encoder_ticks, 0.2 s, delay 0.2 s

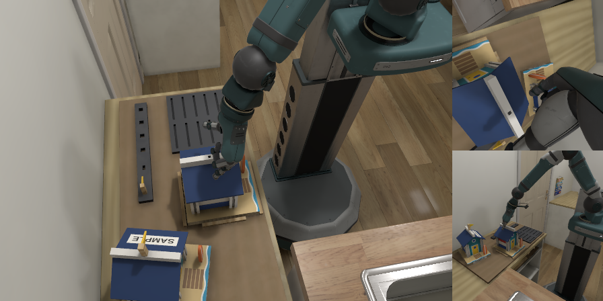R joints 62 30 109 16 -79, 290 -488 1098, -41 -48 -77, 87 3 -49, 71, tips 16 -12 123, 16 103 125, 6 44 75. Torso joints 807. Base. Camera 716 -543 1741, -54 11 -83, 19 98 1
2749,2389,3291,2234,1149,71,16,-12,123,16,103,125,6,44,75,807,0,0,2048

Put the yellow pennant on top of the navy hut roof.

2758,2394,3270,2248,1196,55,14,4,125,15,90,126,6,44,75,807,0,0,2048
